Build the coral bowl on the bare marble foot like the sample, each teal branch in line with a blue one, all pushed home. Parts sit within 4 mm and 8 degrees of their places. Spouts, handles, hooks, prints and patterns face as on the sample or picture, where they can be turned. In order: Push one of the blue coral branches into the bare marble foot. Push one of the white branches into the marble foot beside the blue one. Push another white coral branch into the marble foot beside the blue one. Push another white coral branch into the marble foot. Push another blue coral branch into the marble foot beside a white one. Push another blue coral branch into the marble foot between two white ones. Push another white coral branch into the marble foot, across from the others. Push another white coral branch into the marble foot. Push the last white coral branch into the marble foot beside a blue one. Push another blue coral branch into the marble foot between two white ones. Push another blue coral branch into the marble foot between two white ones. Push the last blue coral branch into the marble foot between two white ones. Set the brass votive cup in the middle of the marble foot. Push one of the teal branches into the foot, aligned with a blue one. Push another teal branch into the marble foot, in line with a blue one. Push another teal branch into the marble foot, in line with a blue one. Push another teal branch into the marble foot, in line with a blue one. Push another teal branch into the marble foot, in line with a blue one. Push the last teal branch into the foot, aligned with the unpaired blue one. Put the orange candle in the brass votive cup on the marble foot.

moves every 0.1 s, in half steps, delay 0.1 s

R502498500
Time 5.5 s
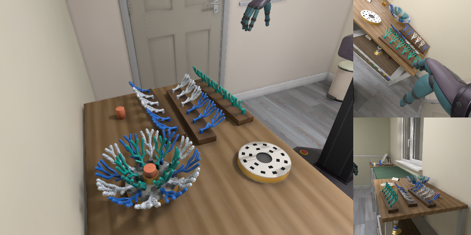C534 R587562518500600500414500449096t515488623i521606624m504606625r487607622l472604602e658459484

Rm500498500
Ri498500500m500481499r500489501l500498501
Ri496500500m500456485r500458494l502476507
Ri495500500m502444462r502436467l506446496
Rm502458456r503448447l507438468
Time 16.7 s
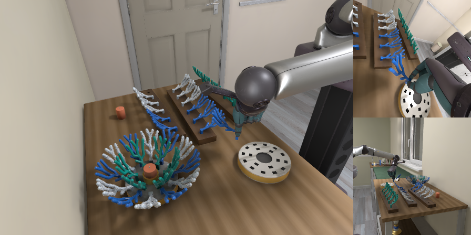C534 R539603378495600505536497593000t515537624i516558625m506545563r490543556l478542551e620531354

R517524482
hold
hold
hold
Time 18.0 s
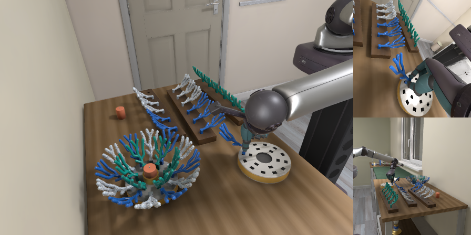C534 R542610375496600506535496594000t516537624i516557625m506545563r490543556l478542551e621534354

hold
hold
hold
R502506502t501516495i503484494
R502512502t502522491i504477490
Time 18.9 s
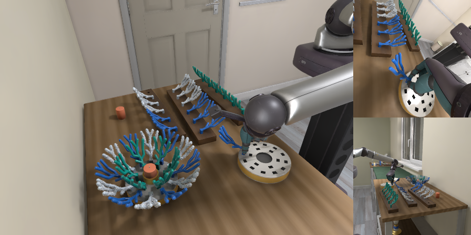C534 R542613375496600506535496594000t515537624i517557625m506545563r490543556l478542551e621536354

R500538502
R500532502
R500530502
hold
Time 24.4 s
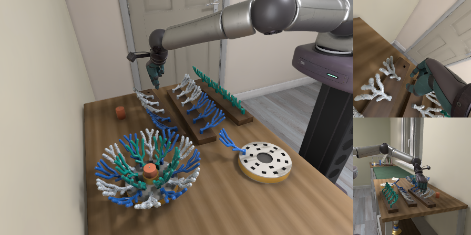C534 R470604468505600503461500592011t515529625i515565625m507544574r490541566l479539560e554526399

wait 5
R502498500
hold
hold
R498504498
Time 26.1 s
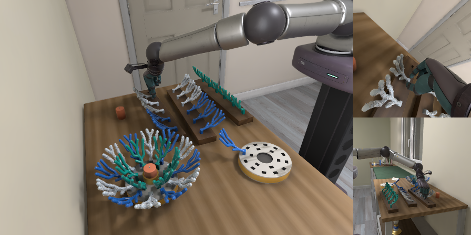C534 R466614467505600502460500592003t515534625i515561625m507544574r490541566l479539560e552534402

Rt500505500i501495500
Rt500501500i500497500
Rt501505498i501495498r500500499l500500499
Rt501511496i501490496m500500497r500500497l501500497
Rt502515494i503487494
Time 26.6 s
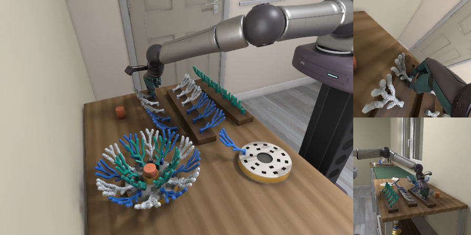C534 R466615467505600502460500592000t515536625i516558626m507544574r490541566l479539559e551534402

Ri502487495m500500497r500500497l501501497
R502494500m500500497r500500497l501500497
R502486500m500500497
R502472502t501513496m500500497r500500497l500500498
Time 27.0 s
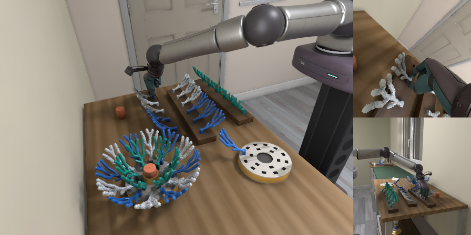C534 R466615467505600502460500592000t515537624i516558625m507544570r490540562l479539555e551534402

R502458500
R510446494500502500500i502486495m500500497r500501497l500500498e508476488
R518438486500506500500
R535434467500512500500m500500497r500501497l500501498
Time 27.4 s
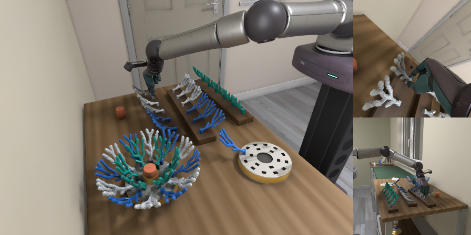C534 R466609466505600502460500592000t515537624i516558625m507544567r490541559l479539553e553530400

R553436447500520502500
R576440422500528502500t502514495m500501498r500501498
R593446403500536504500
R607452389500542504500m500501498r500501499l500501499e587480400
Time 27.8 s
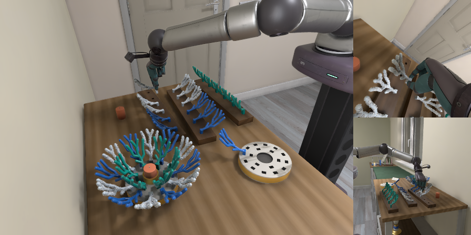C534 R474599457504600501471500596000t515537624i516558625m507545564r490542557l478540552e561524389

R613458383500548504500e591492403
R617468381500556504500e592502411
R619478379500562504500e588510422
R621488379502568504500
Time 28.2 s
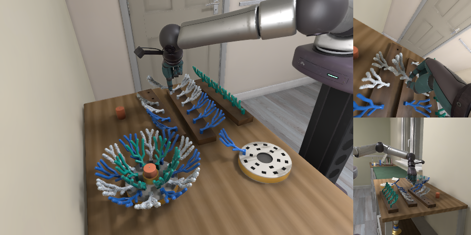C534 R491593439501600500496500600000t515537624i516558625m507545562r490542556l478541551e576523374

R621494377502570504500
R621496377504568504500
R621498377504568504500e579510454
R621500375504566502500e577508460
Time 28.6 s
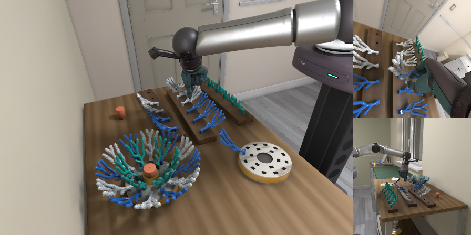C534 R510592420498600502532499595000t515537624i516558625m507545562r490542556l478541551e589524365

R619502377504564502500e573504466
R615508381504558502500e571506470
R609518387502554500500e567508474
R601536397502546500500e561520476
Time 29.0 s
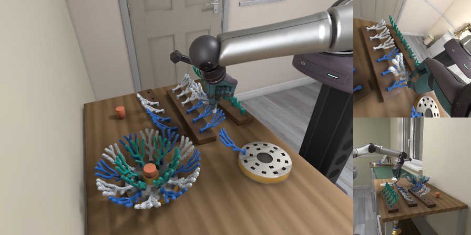C534 R528592400497600505561498579000t515537624i516558625m507545562r490542556l478541551e601525360

R589552407502538500500e551522481
R576564424502528500500e546530483
R560566438500518500500
R545556457500512498500
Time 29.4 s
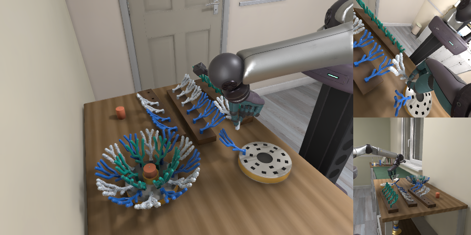C534 R541600386497600507576497565000t515537624i516558625m507545562r490542556l478541551e609529357

R531542471500508498500
R518524486
R510512494
hold
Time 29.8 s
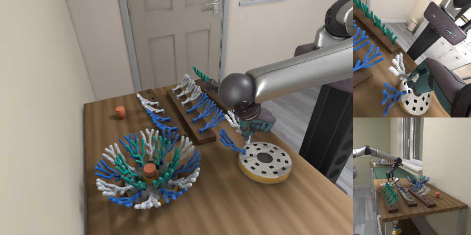C534 R546607381499600507578497562000t515537624i516558625m507545562r490542556l478541551e611531356

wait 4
R500498504
hold
hold
R500502504498498504500
R500506504496494506500
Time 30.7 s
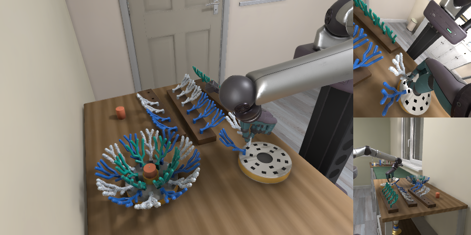C534 R546607381498600507579497562000t515537624i516558625m507545562r490542556l478541551e611531356

R502512504496494506500
R502514504496494506500
R502516502
R500516502
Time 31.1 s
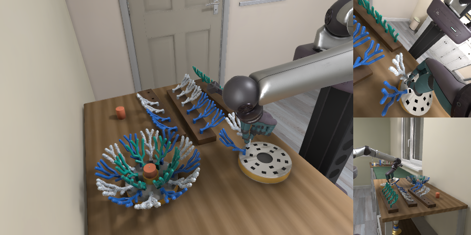C534 R546609381495600505577501564000t515537624i516558625m507545562r490542556l478541551e613532356

R502512502
R502510502500500500500
hold
hold
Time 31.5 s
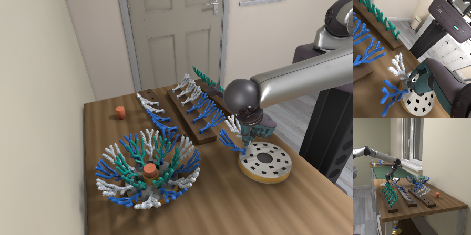C534 R546611381495600505576501564000t515537624i516558625m507545562r490542556l478541551e613532356

R500502502
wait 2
R500506502t504520492i504480492m500500501
R500512502t504523490i504476489
R500520502t504524490i504476489
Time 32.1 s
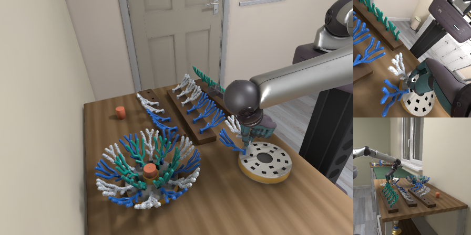C534 R546612381495600505576501564000t517538624i520558625m507545563r490542556l478541551e613533356

R500528502t502523490
R500536500m500500499
R500540500e492526500
R500542500e492528500
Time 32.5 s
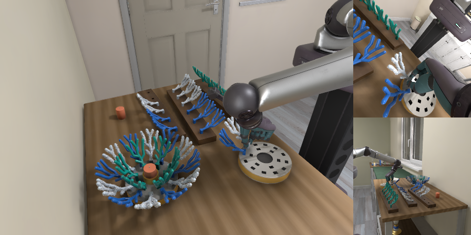C534 R546614381495600505577501564000t516538623i516558625m507545563r490542556l478541551e612534356

R500540500e494526500
Re496522498
hold
R498530500
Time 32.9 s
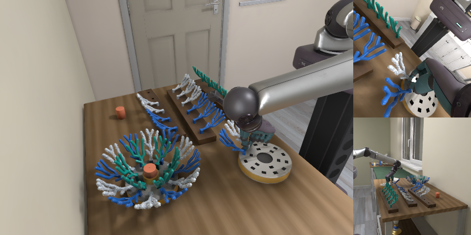C534 R546615381495600506577500564000t515538624i516558625m507545562r490542556l478541551e612536355

hold
hold
hold
R498512500
R500498500t502518493i503482493
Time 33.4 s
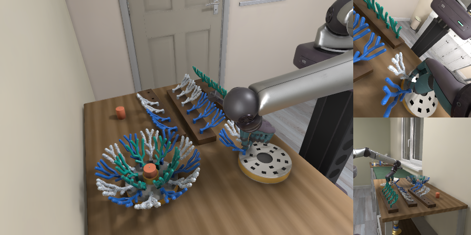C534 R546615381495600506577500564000t515538624i516557625m507545562r490542556l478541551e612536355

R500494500t501506498i501494498
Rt500499500i500501500
Rt500497500i500502500
hold
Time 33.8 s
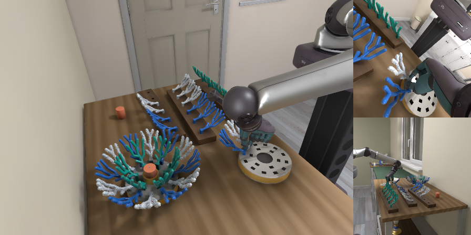C534 R546615381495600505576500564002t515536624i516560625m507545562r490542556l478541551e612535355

hold
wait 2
R500490502
R500480504t500495500i500503500m500500502r500499502l500499501
R496462508500498500500i499505500r500497503
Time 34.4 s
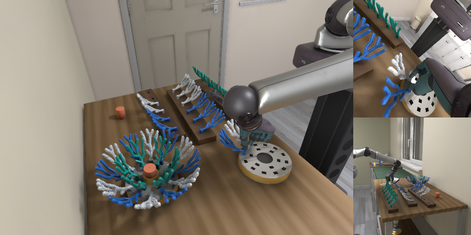C534 R546614381495600505576501564004t515534624i516561625m507545563r490542556l478541551e612534355

R488444516500494500500t500495500i499504500m500499507r500498506l500499504e500476502
R475424529500488500500m500497506e492468504
R461410545498482498500t500498501m499499507l501499506e482460508
R442410564498472498500m499501504r500500502e472462511
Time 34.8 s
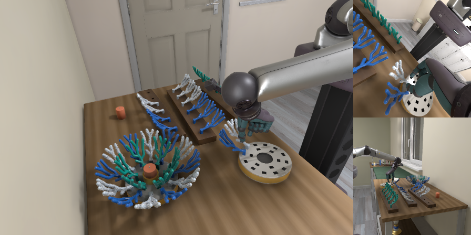C534 R543604384495600504573501568010t515529624i515565625m507543570r490540562l478540555e612529356

R424420584498462496500m499501504r500500502l501499504e456468515
R409440599498452496500r500500502e446480517
R397460611498444496500m500500502r500500502
R389478619498438494500m500500501r500500502
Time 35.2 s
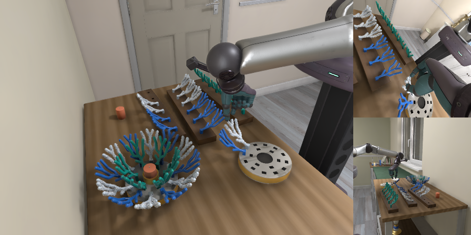C534 R530593398496600502555501583012t515528625i515565625m506544573r490540564l479539559e604525359

R385490623498432494500
R383496625500430494500e421496534
R383498625500430496500e419498538
R383498625500430496500e417496544
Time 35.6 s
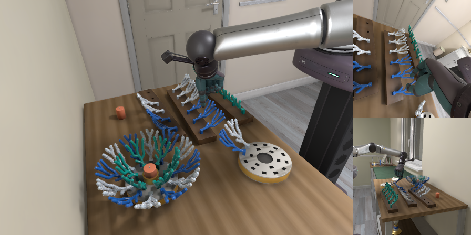C534 R511592416500600499522500598011t515528625i515565625m506544574r490540566l479539559e591523364

R381500625500432496500
R383504623502434496500
R387512619502436496500
R395524613502444498500
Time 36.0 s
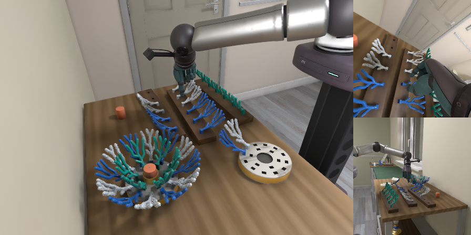C534 R493592435504600500487500599011t515528625i515565625m506544574r490540566l479539559e577521373

R405538603502452498500
R420550586500464500500e428522566
R436556568500474500500
R455552547500482500500
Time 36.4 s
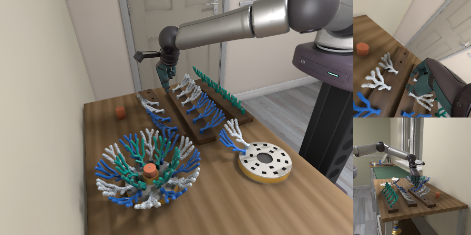C534 R480599450505600502465500594011t515528625i515565625m506544574r490540566l479539559e565523384

R469540533
R483526518
R492512510500498502500
hold
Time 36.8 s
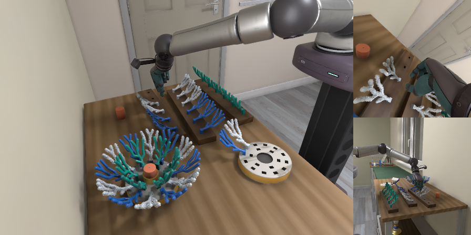C534 R476604454505600502460500592011t515528625i515565625m506544574r490540566l479539559e561526388

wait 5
R502500500
hold
hold
R498506500
R494514498
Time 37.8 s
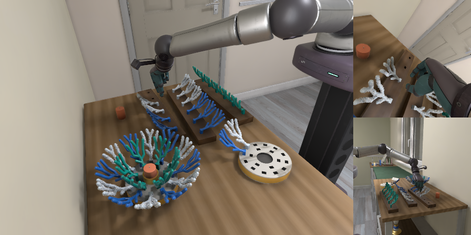C534 R476604454505600502460500592011t515528625i515565625m506544574r490540566l479539559e561526388

R490526496
R486538494498500500500
R486546494
R488546494t500506500i500496500
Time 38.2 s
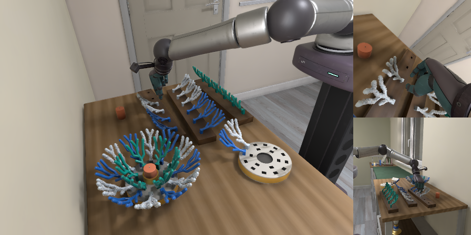C534 R474608453505600502460500592011t515528625i515565625m506544574r490540566l479539559e560530389

R492538498
R496526500t500506500i500496500
R500516500t500505500i501496500
Rt500505500i501496500
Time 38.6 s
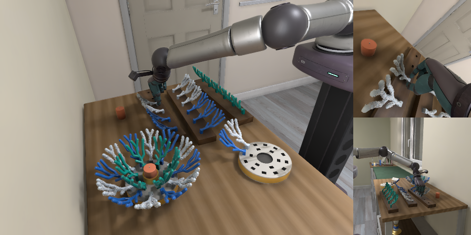C534 R472614452505600502460500592004t515534625i515562625m506544574r490540566l479539559e559533390

Rt500505500i501496500
Rt500502499i500499500
Rt501506498i501494498m500500499r500500499
Rt501511496i501489496m500500497r500500497l500500498
Rt501514495i502486495l501500497
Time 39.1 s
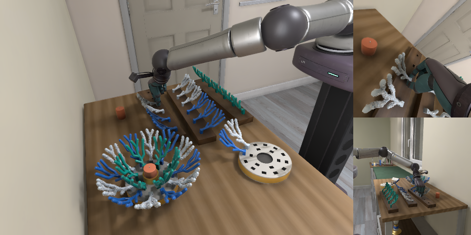C534 R472615452505600502460500592000t515537625i516559625m506544574r490540565l479539559e559534390

R500494502m500500497r500500497
R502486502t501514495m500500497r500500497l501501497
R502470502i502486495m500500497r500500497
R502456500m500500497r500500497l500500498
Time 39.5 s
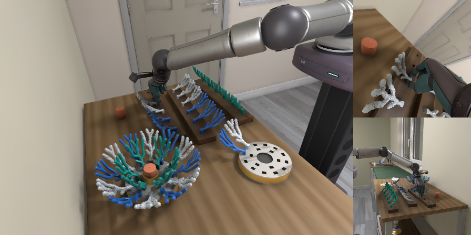C534 R472614452505600502460501592000t515538624i516559625m506544570r490540561l479539555e559532390

R508444494m500500497r500500497l500500498
R516434486e521466479
R531428467500502500500m500500497r500501498l500501498
R547424447500504502500
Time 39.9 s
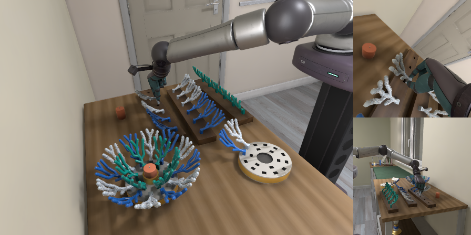C534 R473606451505600502460500592000t515538624i516559625m506544567r491540558l479540553e562527387

R566422420500506502500m500500497
R581422404500508504500m500501498r499501499l500501499
R595428389500508504500
R601436383498510504500e620466419
